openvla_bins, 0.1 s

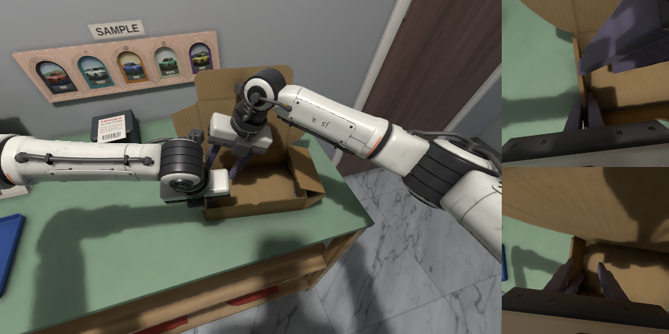R -80 11 579, -40 57 72, 91 17 38, 60. L -112 92 580, -3 38 93, 99 -10 8, 11. Base. Head -2 50. Camera 1284, 0 -64 -77

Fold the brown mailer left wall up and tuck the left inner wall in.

128 127 127 128 128 128 119 128 128 128 128 128 128 16 128 128 128 128 128
